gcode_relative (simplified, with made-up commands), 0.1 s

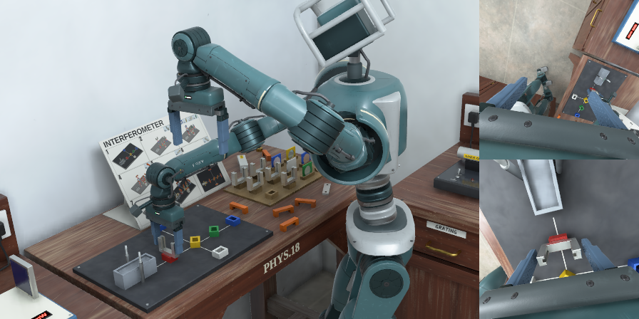R 541 77 913, 1 1 -100, 81 -58 0, 78. L 360 378 1329, 0 1 -100, 89 -46 0, 110. Base. Camera 90 1652 1824, 14 -91 -38, -99 -12 -7

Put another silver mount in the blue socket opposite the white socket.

T1 G91 G1 X-0.6 Y-2.1 Z15.0 A0.0 B0.0 C0.6 S78.3
